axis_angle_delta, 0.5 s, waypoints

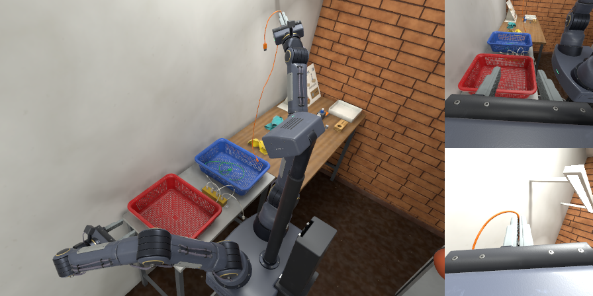R 376 -457 1772, 73 -59 35, -68 -62 38, 2. L 402 383 1173, 4 -97 -26, -100 -3 -3, 60. Base. Camera -246 674 2157, 46 -60 -66, -76 -65 6

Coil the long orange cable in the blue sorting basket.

right position: 1.3 0.2 -7.1; rotation: 0.90 0.08 0.43 32.5; gripper: 0.0
left position: 0.0 0.0 0.0
base: 0.0 0.0 0.0
